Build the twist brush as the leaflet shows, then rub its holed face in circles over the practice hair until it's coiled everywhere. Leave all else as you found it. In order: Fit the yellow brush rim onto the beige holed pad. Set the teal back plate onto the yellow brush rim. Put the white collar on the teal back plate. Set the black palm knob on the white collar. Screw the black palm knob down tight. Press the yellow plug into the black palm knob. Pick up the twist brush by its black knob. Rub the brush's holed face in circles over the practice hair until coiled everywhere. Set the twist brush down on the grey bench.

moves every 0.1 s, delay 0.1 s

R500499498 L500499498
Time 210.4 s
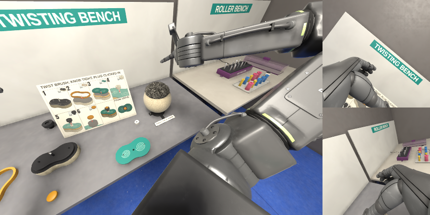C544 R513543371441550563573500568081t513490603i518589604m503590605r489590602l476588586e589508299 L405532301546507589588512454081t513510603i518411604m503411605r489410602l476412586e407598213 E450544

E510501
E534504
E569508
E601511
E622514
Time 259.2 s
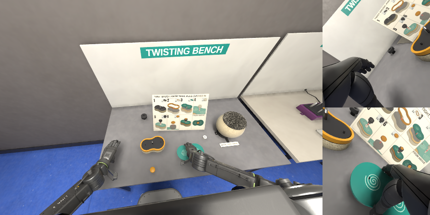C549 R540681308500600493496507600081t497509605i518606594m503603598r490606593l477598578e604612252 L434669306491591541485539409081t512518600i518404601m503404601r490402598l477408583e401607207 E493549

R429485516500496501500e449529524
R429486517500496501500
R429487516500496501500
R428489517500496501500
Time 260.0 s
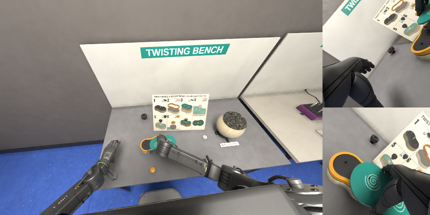C549 R495675319499600492488508599081t497509605i518606594m503603598r490606593l477598578e568624266 L434669306491591541485539409081t512518600i518404601m503404601r490402598l477408583e402607207 E493549

R452509511500497501500e453499514
R469509506e469499508
hold
hold
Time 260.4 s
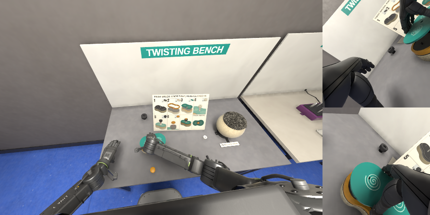C549 R482678321499600491485508599081t497509605i518606594m503603598r490606593l477598578e556624270 L434669306491591541485539409081t512518600i518404601m503404601r490402598l477408583e402607207 E493549

hold
hold
hold
hold
hold
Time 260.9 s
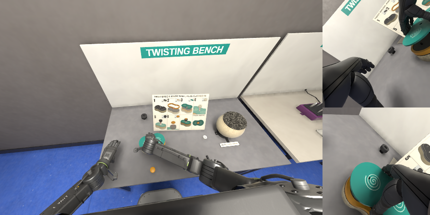C549 R482678321498600492485508599081t497509605i518606594m503603598r490606593l477598578e556624270 L434669306491591541485539409081t512518600i518404601m503404601r490402598l477408583e402607207 E493549

hold
R502499499
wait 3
R503501501500502500500
R504503501500503499500
R503506501
R502508501500502500500
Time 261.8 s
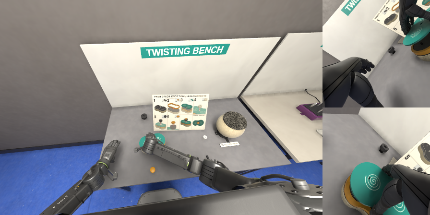C549 R483678322499600491487508599081t497509605i518606594m503603598r490606593l477598578e555624270 L434669306491591541485539409081t512518600i518404601m503404601r490402598l477408583e402607207 E493549

R501511500
R501513500
R501514499
R502514499
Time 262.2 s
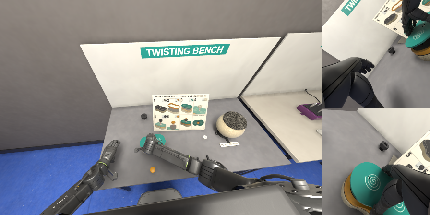C549 R483682322498600491488508599081t497509605i518606594m503603598r490606593l477598578e554624269 L434669306491591541485539409081t512518600i518404601m503404601r490402598l477408583e402607207 E493549

R501512499
R502513499
R502513499
R501510500
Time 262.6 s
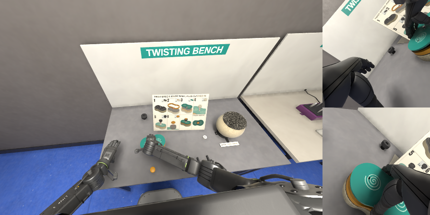C549 R483686322499600492488508599081t497509604i518606594m503603597r490606592l477598578e553624269 L434669307491591541485539409081t512518600i518404601m503404601r490402598l477408583e401607208 E493549

Rm500497501
hold
hold
hold
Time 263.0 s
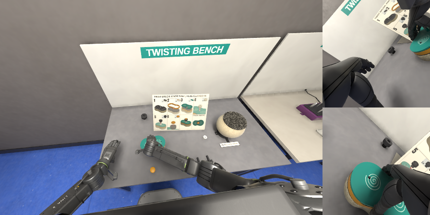C549 R483687322498600492488508599081t497509604i518606594m504604597r490606593l477598578e553624269 L434669306491591541485539409081t512518600i518404601m503404601r490402598l477408583e402607207 E493549

R501501499
hold
Rt501511501i500496503m500498501r500497502
R501500499500501500500t500504500i500499501m500499500r500499501
Rt500499500i500500499m500501500r500501500
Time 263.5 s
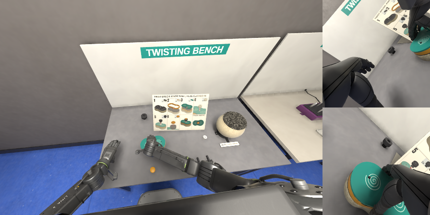C549 R483688322498600492488508599081t497508604i518607594m504604597r491606592l477598578e553624269 L434669306491591541485539409081t512518600i518404601m503404601r490402598l477408583e402607207 E493549

Ri500501499m500501499r500501499l500501499
R501498499t500498500i500502498m500502498r500502498l500502498
R501493499t500498500i500503498m500503498r500502497l499503497
R502486499500499500500t502492498i500504496m500506495r500505495l499505494
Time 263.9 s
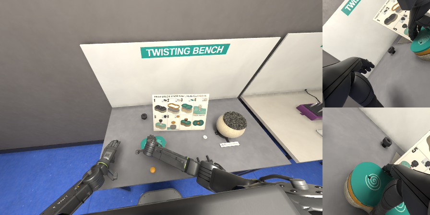C549 R483687322498600492489508599081t497506604i518609592m504606595r491608591l476599577e553624268 L434669306491591541485539409081t512518600i518404601m503404601r490402598l477408583e402607207 E493549

R506478500502498500500t506480494i500503497r499503497l499505495
R513473501504496500500t510474492i500501499l499504496
R530473504509492500500t511478492i500499501m500499500r499499501l500502498e541497502
R546476507513489500500t509486494i500497502m500497502r500497502l500499501
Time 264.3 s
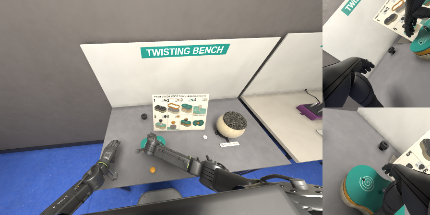C549 R486680322499600495485505599081t506482598i518611589m504610591r490611588l475603573e559624268 L434669306491591541485539409081t512518600i518404601m503404601r490402598l477408583e402607207 E493549

R560481510516486500500t506493497i500496503m500496503r500496503l501498502
R568485510518485500500i500495504m500496504r500496503
R571489511519484500500i500495504m500496503r500496504l500499501
R572491511519484500500e574473488
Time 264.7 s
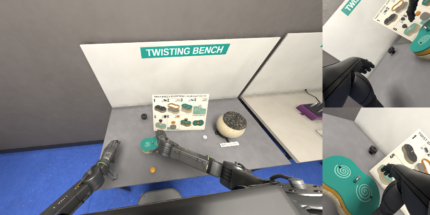C549 R505675327498599513471487595081t512475595i518606594m504606595r490607591l476601575e581621267 L434669306491591541485539409081t512518600i518404601m503404601r490402598l477408583e401607207 E493549

R573493511519484500500m500499501e569469487
R573495511519484499500r500499500e562467484
R573497512516484498500
R573499512512484496500
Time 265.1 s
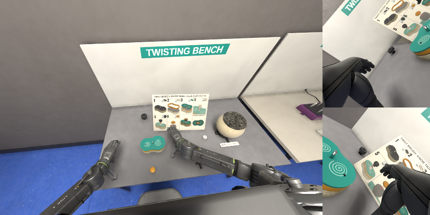C549 R527673332494594532455469584081t512475595i518604595m504605596r490605593l475601575e601611262 L434669306491591541485539409081t512518600i518404601m503404601r490402598l477408583e401607207 E493549

R573500512506484493500
R572501513500485490500
R571502514496486487500
R570503515495487486500
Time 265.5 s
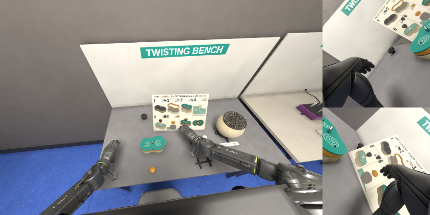C549 R549674336497594535439471574081t512475595i518604595m504605596r490605593l475601575e613599263 L434669306491591541484539409081t512518600i518404601m503404601r490402598l477408583e401607207 E493549

R571505515494487485500
R570508515494487486500
R569512514494487486500
R566516513494488486500
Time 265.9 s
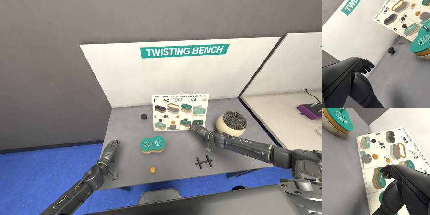C549 R571676341507595530425485565081t512475595i518604595m504605596r490605593l475601575e618587270 L434669306491591541484539409081t512518600i518404601m503404601r490402598l477408583e401607207 E493549

R555521511494489487500
R542524509495491488500
R525519505497494492500
hold
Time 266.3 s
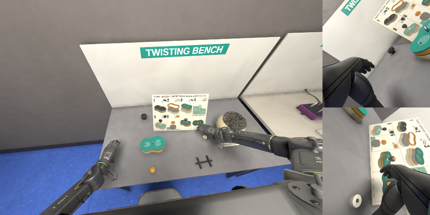C549 R586683344516595526418498557081t512475595i518604595m504605596r490605593l475601575e615584277 L434669306491591541484539409081t512518600i518404601m503404601r490402598l477408583e401607207 E493549

hold
hold
hold
hold
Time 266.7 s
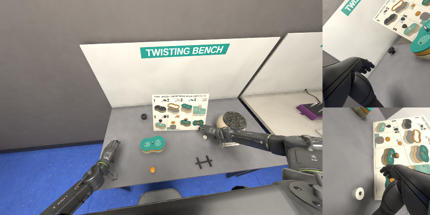C549 R588684345517595526417500556081t512475595i518604595m504605596r490605593l475601575e615585277 L434669306491591541484539409081t512518600i518404601m503404601r490402598l477408583e401607207 E493549

hold
hold
hold
R498500499
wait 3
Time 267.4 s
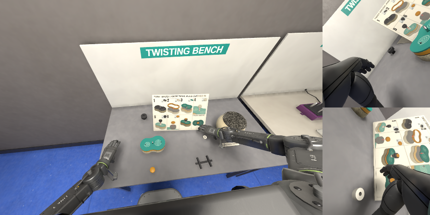C549 R587685345517595526417500556081t512475595i518604595m504605596r490605593l475601575e615585278 L434669306491591541484539409081t512518600i518404601m503404601r490402598l477408583e401607207 E493549

R500499499
Rt501501501i500498502m500499501r500499501
Rt502505504i501494505m500495503r499483505l500494506
Rt502509506i502489507m501490506r500446497l503466514
Rt499512507i502488507m502487507r501434475l506439500
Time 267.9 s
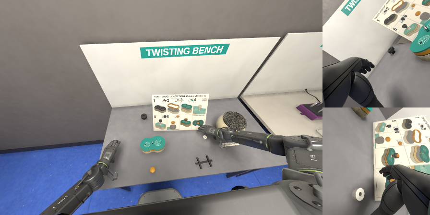C549 R587685345517595526417500556081t514479598i519599599m504600599r489584598l476592583e615585278 L434669306491591541484539409081t512518600i518404601m503404601r490402598l477408583e401607207 E493549

Rt500510505i501491505m501490506r502450460l506440472
Ri500495503r502479468l504465464
Rt500503501r501496483l501491473
hold
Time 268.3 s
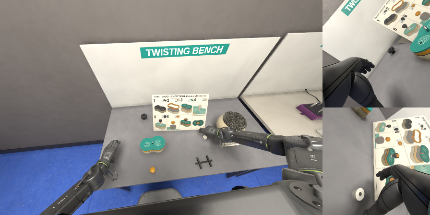C549 R587685345517595526417500556081t513489603i520590604m505590605r491534559l482532554e615585278 L434669306491591541484539409081t512518600i518404601m503404601r490402598l477408583e401607207 E493549

R500501499t499507501i500497501m500497500r500500496l500500496
R500507499500499500500t499512501i500492501m500491500
R500515498t500516501i500487501m500488500
R500521498t500513500i500488500m500487500
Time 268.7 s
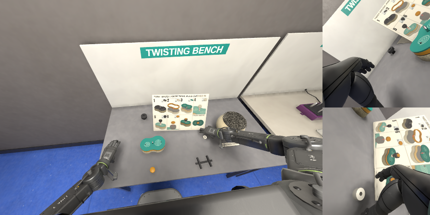C549 R587686344517595526417500555069t513500604i520581606m505582605r491534556l482532551e614586278 L434669306491591541484539409081t512518600i518404601m503404601r490402598l477408583e401607207 E493549

R500523499t500512500i500489500m500488500
R500521499t500507500i500489500m500488500
R500517499t500508500i500498500m500499500
R500513499t500510499i500498500m500498500r500500498l501501498
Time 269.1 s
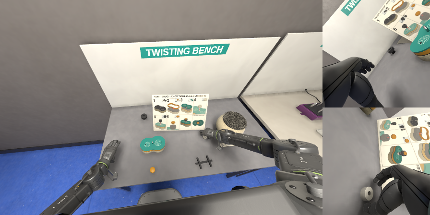C549 R588694344517595526417500555044t513513604i520569605m505571605r491534555l482532550e610593277 L434669306491591541484539409081t512518600i518404601m503404601r490402598l477408583e401607207 E493549

R499509499t500501500i500498500m500497500r500499500l501500500
Rt500501500m500496500r500499500l501500500
Rt500495501i500499500m500499500r500500501l500500501
Rt500497500i500499500m501499500
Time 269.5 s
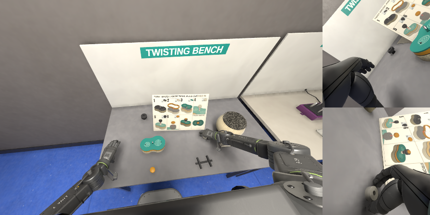C549 R588696345517595526417500555042t513513605i519568605m505568605r492534555l482533550e608595277 L434669306491591541485539409081t512518600i518404601m503404601r490402598l477408583e401607207 E493549

Ri501498500
hold
Rm500499500
Rt500503500i501497500m500497500
Rt500505500i500495500m500495500
R501499498m500495500
Rt500504500i500495500m500495500
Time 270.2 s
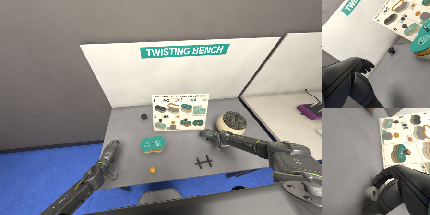C549 R587695345517595526417500555035t513516604i520565605m506563605r492534555l482533550e608595277 L434669306491591541485539409081t512518600i518404601m503404601r490402598l477408583e401607207 E493549

R501499499t500504500i500495500m500495500
Ri500495500m500495500
Rt500504500i500494500m500495500
Rt500504500i500494500m500495500
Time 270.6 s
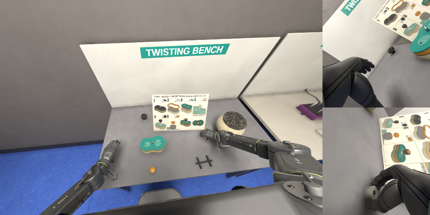C549 R588695344517595526417500555025t513520604i520559606m506557605r492534555l482533550e608595277 L434669306491591541484539409081t512518600i518404601m503404601r490402598l477408583e401607207 E493549

Rt500504500i500494500m500495500
R500498499t500499500i500494500m499500500
R500493499t500505499i500498499m500498499
R499485499500499500500t501510497i500497498m500496498r500500498l500500498
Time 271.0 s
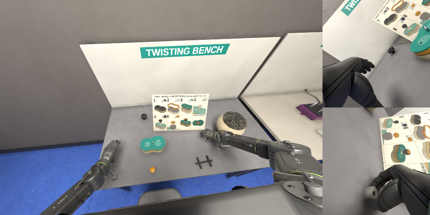C549 R588695344517595526417500555023t512519605i520555606m505555605r492534555l482533550e609594277 L434669306491591541484539409081t512518600i518404601m503404601r490402598l477408583e401607207 E493549

R492477498500496500500t501512497l501500498
R483471496500492500500t501510498i499496499r500500497
R467469493500487500500m499495498l501500498
R453469490500484500500i499494499r500500498
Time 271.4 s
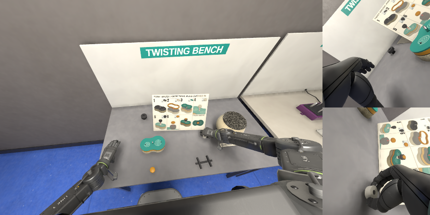C549 R583687344516595527413500550021t513522604i520556605m506555605r492534553l483533548e613587279 L434669306491591541484539409081t512518600i518404601m503404601r490402598l477408583e401607207 E493549

R441471488500481500500t501510498r500500498l500500498
R434474487500480500500t501512497i499494498m500494498r500500498l500500498
R431477486499479500500i499494498r500500498
R430480486499479500500r500500498l500500498
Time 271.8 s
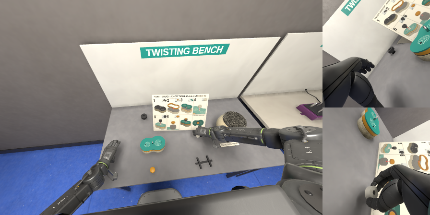C549 R564679340510595530405500531021t513522604i520555605m505554605r492534551l482533546e612579286 L434669306491591541484539409081t512518600i518404601m503404601r490402598l477408583e401607207 E493549

R429482486499478501500r500500498
R429484486500479501500
R428486485500479500500
R428487486500479500500r500501499l500501499
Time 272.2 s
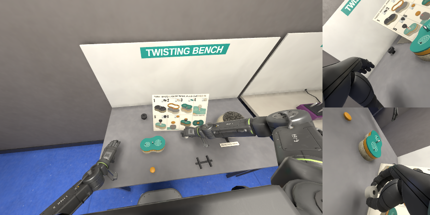C549 R542674336503595531400500508021t513522604i520555605m505554605r492533549l482533544e603574297 L434669306491591541485539409081t512518600i518404601m503404601r490402598l477408583e401607207 E493549

R428489486500479500500
R428490486500478500500
R428492486500479500500
R427493485500479500500r500501499l500501499
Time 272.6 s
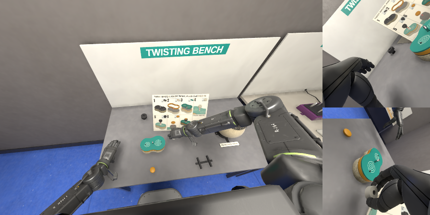C549 R519671332496595531401500485021t513522604i520555605m505554605r492534548l482534544e588571308 L434669306491591541485539409081t512518600i518404601m503404601r490402598l477408583e401607207 E493549

R428496486500479500500
R430499486500480500500
R439506488500481501500
R450510489500484501500
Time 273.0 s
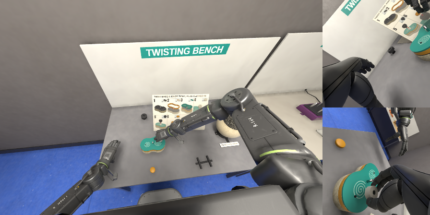C549 R497671327489595529407501464021t513522604i520555605m505554605r492535547l482535543e568571314 L434669306491591541485539409081t512518600i518404601m503404601r490402598l477408583e402607207 E493549

R468510492
hold
hold
hold
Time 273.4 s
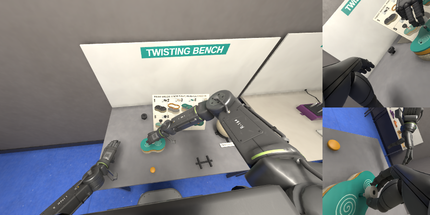C549 R489673325486595528410500456021t513522604i520555605m505554605r492535547l482535543e561574315 L434669306491591541485539409081t512518600i518404601m503404601r490402598l477408583e402607207 E493549

hold
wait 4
R502499500
hold
hold
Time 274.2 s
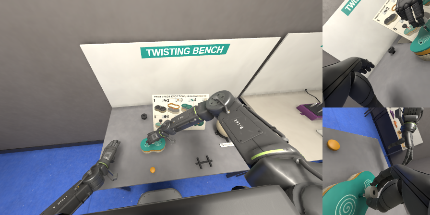C549 R489673325486595528410500456021t513522604i520555605m505554605r492535547l482535543e561574315 L434669306491591541485539409081t512518600i518404601m503404601r490402598l477408583e402607207 E493549

hold
R501501501499499501500
R501503503498499501500
R501506503
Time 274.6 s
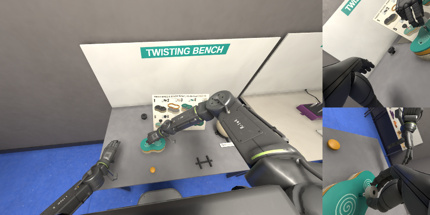C549 R489674326485595527411499455021t513522604i520555605m505554605r492535547l482535543e561575314 L434669306491591541485539409081t512518600i518404601m503404601r490402598l477408583e402607207 E493549

R500509501499500501500
R500511499
R500512499
R501513499
